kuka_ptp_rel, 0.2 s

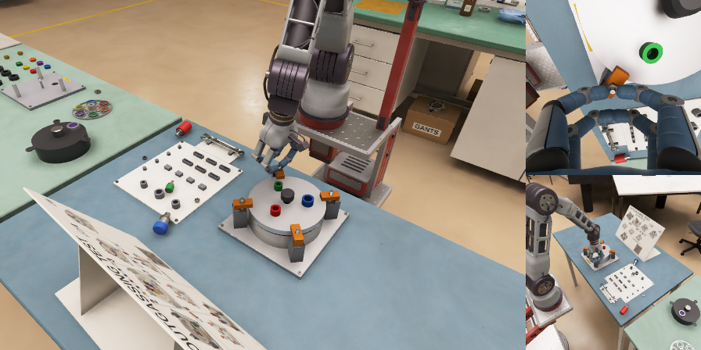R joints -14 17 127 -10 40 33, 671 70 88, -3 -13 -99, 98 -18 -1, 7, tips 19 -12 130, 18 12 131, -18 5 129, -18 -5 129. Torso joints 421. Base. Camera 1277 475 665, -62 -45 -64, -60 80 2

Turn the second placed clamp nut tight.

PTP_REL {A1 0.35, A2 0.60, A3 -0.70, A4 3.08, A5 2.15, A6 21.34}
GRIP(0.0)
SET_index({index_x 0.0, index_y -0.9, index_z -1.1})
SET_middle({middle_x 0.0, middle_y -1.5, middle_z -1.0})
SET_ring({ring_x 0.0, ring_y 1.0, ring_z -0.5})
